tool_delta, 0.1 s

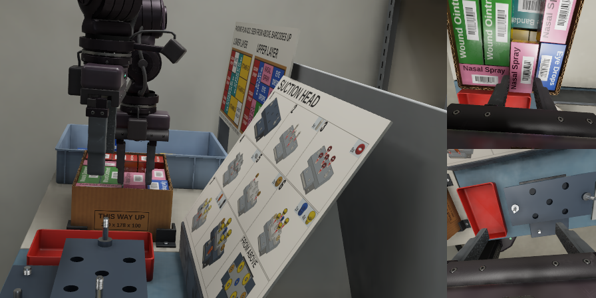R -145 189 760, 0 100 0, 8 0 -100, 110. L -135 294 1028, 1 100 1, 99 -1 14, 38. Base. Camera 409, 2 22 98, 100 -9 0

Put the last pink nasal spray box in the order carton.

R500500500 L499500507500500500494 B500500500
